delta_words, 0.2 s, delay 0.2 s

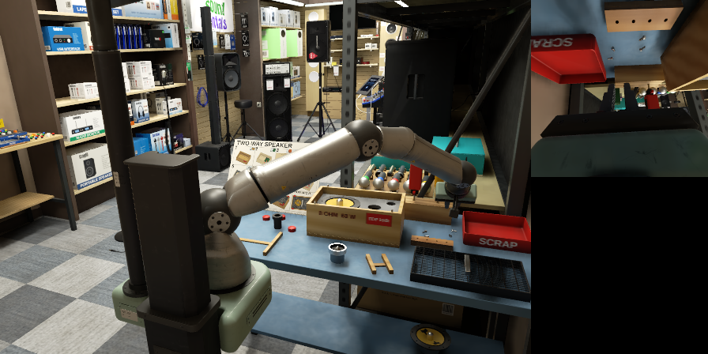R 584 513 1217, 25 69 68, -94 0 34, 15. Base. Camera 655, -1 31 95, 100 4 0

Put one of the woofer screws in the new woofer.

R down 13 tipaway 0 B500500500
